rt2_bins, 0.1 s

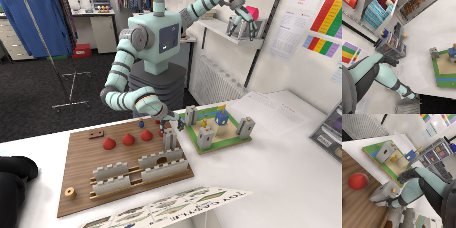R 402 -439 1071, 0 0 -100, 59 80 0, 59, tips 13 4 104, 17 75 105, 3 75 105. L 468 -6 1354, 0 0 -100, -100 0 0, 81, tips 13 10 103, 18 -89 104, 3 -90 105. Base. Camera 666 -845 1567, -42 64 -65, 82 58 4

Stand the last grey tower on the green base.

0 128 128 121 128 128 128 96 128 129 128 128 126 128 128 126 128 128 128 128 128 128 128 0 128 128 128 128 128 128 128 128 128 128 128 128
